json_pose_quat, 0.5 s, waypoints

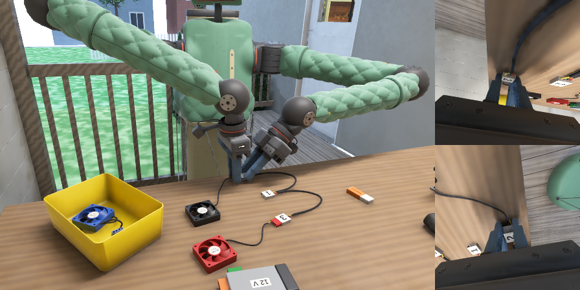R 714 -45 18, -1 8 -100, -98 -17 0, 20. L 708 -13 21, 14 -67 -73, 98 21 0, 23. Camera 1375 -193 390, -91 14 -39, 14 99 2
{"right": {"position": [0.714, -0.045, 0.018], "rotation": [0.028, -0.765, 0.642, 0.032], "gripper": 0.020}, "left": {"position": [0.708, -0.013, 0.021], "rotation": [0.284, 0.586, 0.723, -0.231], "gripper": 0.023}}

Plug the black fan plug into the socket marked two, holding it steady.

{"right": {"position": [0.713, -0.037, 0.018], "rotation": [0.033, -0.782, 0.621, 0.041], "gripper": 0.000}, "left": {"position": [0.709, -0.019, 0.020], "rotation": [0.291, 0.584, 0.720, -0.236], "gripper": 0.000}}
